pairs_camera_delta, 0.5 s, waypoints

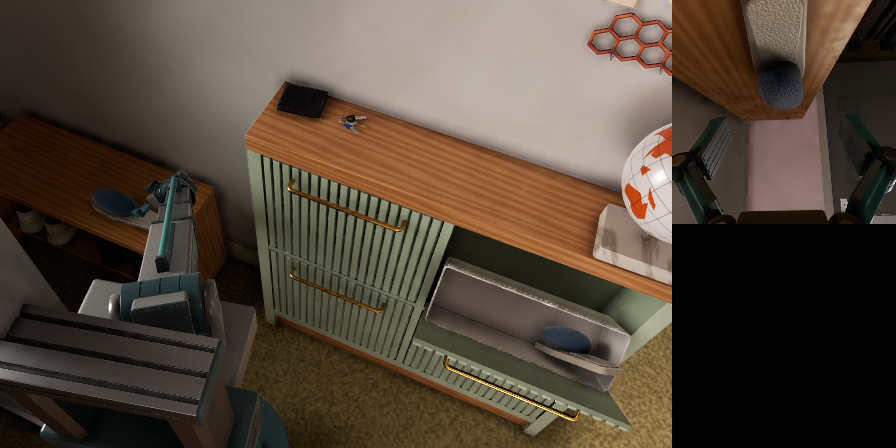R -604 -71 1793, -70 16 70, -38 74 -55, 96. Base. Camera 2031, 5 -58 -81

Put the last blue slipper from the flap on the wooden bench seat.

position x=+98 y=-65 z=-185 rotation rx=-2.9 ry=+3.3 rz=-1.2
